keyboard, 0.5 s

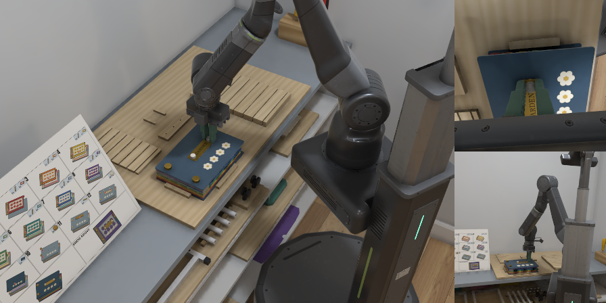R -57 1087 1188, 0 100 0, 85 0 -52, 13. Base. Camera 1961, 0 69 72, 100 1 0

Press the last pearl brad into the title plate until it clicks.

> f3 z13
